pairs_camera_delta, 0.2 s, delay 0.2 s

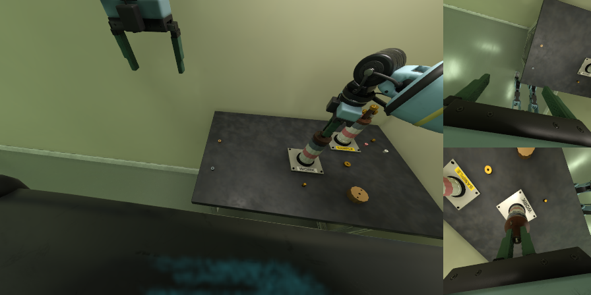R 363 -57 506, 0 62 79, -46 70 -55, 15. L -158 -201 363, 0 62 79, 99 10 -8, 110. Base. Camera 555, 0 -62 -79

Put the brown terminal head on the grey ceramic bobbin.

R: position x=+0 y=+8 z=+10 rotation rx=+0.1 ry=+0.0 rz=+0.0 grip=+12 | L: position x=+0 y=+0 z=+0 | base forward=+0 left=+0 turn_left=+0.0
